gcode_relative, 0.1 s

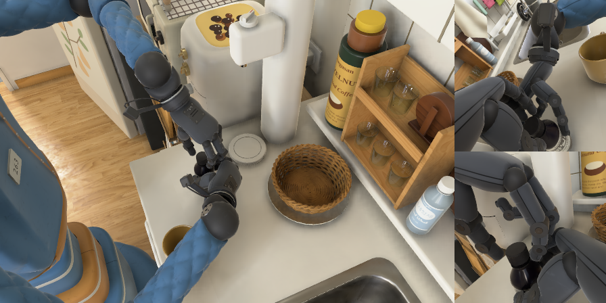R 496 -102 929, -31 72 -63, 92 40 0, 40, tips 17 17 123, 26 73 125, 6 74 124, -14 43 56. L 494 -98 989, 1 0 -100, -58 82 0, 38, tips 17 -19 124, 26 -73 125, 6 -74 125, -13 -40 67. Camera 378 -612 1673, 20 58 -79, 92 -38 -5

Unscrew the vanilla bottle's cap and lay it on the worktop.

T1 G91 G1 X0.0 Y0.0 Z0.0 A0.0 B0.0 C0.0 S25.1
T2 G91 G1 X-0.2 Y-0.7 Z0.3 A-0.3 B0.2 C-1.6 S29.0
T2 M100 (thumb) 0.0 -3.0 0.0
T2 M100 (index) -1.0 3.0 0.0
T2 M100 (middle) 0.0 3.0 0.0
